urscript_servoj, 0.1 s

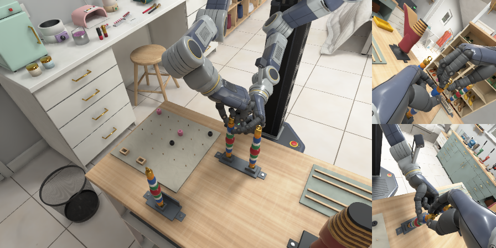R joints -17 80 -2 18 39 -108 -101, 561 48 195, 0 0 -100, -61 79 0, 11, tips 15 33 125, 24 58 126, 6 59 126, -10 40 66, -21 40 59. L joints 81 -47 -70 96 88 -4 -49, 556 48 155, 85 -50 -17, -51 -86 0, 6, tips 15 -33 124, 15 -63 125, 7 -45 63, -10 -42 56, -22 -42 51. Torso joints 556. Base. Camera 992 237 652, -55 -45 -71, -55 83 -9
servoj([-0.3003, 1.3893, -0.0393, 0.3180, 0.6762, -1.8816, -1.7641]) # right
rq_move(226) # right
set_thumb([0.015, 0.033, 0.125]) # right
set_index([0.024, 0.058, 0.126]) # right
set_middle([0.006, 0.059, 0.126]) # right
set_ring([-0.010, 0.040, 0.066]) # right
set_little([-0.021, 0.040, 0.059]) # right
servoj([1.4222, -0.8253, -1.2168, 1.6756, 1.5390, -0.0687, -0.8589]) # left
rq_move(240) # left
set_thumb([0.015, -0.033, 0.124]) # left
set_index([0.015, -0.063, 0.125]) # left
set_middle([0.007, -0.045, 0.063]) # left
set_ring([-0.010, -0.042, 0.056]) # left
set_little([-0.022, -0.042, 0.051]) # left
set_torso([0.556])
set_base([0.000, 0.000, 0.0000])

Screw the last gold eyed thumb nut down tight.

servoj([-0.2940, 1.3155, -0.0173, 0.4618, 0.6772, -1.8772, -1.6342]) # right
rq_move(255) # right
set_thumb([0.016, 0.047, 0.120]) # right
set_index([0.023, 0.053, 0.124]) # right
set_middle([0.006, 0.055, 0.123]) # right
set_ring([-0.010, 0.040, 0.063]) # right
set_little([-0.021, 0.040, 0.056]) # right
rq_move(255) # left
set_thumb([0.016, -0.047, 0.120]) # left
set_index([0.017, -0.050, 0.121]) # left
set_ring([-0.011, -0.042, 0.056]) # left
set_little([-0.022, -0.042, 0.050]) # left
set_base([0.000, 0.000, 0.0003])
